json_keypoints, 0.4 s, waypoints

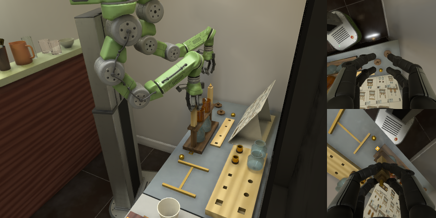R 327 -7 242, 1 0 -100, -48 88 0, 0, tips 19 -5 145, 18 7 145, -18 8 145, -18 -8 145. L 374 488 239, 0 0 -100, 53 85 0, 25, tips 18 20 146, 18 -20 146, -18 -20 147, -18 20 146. Base. Camera 424 -1076 878, -20 84 -51, 98 20 -6
{"right": {"points": [325.9, -7.3, 361.5, 331.3, -15.6, 241.5, 321.8, 2.0, 241.5], "thumb": [18.7, -4.8, 145.4], "index": [18.4, 7.3, 145.4], "middle": [-18.4, 7.7, 145.4], "ring": [-18.4, -7.7, 145.5]}, "left": {"points": [373.7, 488.7, 358.7, 385.5, 507.4, 238.7, 361.8, 469.6, 238.8], "thumb": [18.4, 20.3, 146.3], "index": [18.4, -20.2, 146.5], "middle": [-18.4, -20.3, 146.5], "ring": [-18.4, 19.9, 146.4]}, "base": [0.0, 0.0, 0.000]}

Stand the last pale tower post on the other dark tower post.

{"right": {"points": [323.7, -8.2, 346.0, 329.0, -17.6, 226.0, 319.3, -0.1, 225.9], "thumb": [18.8, 9.2, 137.4], "index": [20.4, -14.5, 133.7], "middle": [-16.4, -15.0, 133.6], "ring": [-16.4, 15.1, 133.7]}, "left": {"points": [374.0, 488.5, 359.0, 385.7, 507.4, 239.0, 362.0, 469.7, 239.0], "thumb": [18.3, 21.2, 146.5], "index": [18.4, -20.4, 146.5], "middle": [-18.4, -20.4, 146.5], "ring": [-18.4, 19.5, 146.4]}, "base": [-0.1, -0.2, 0.000]}
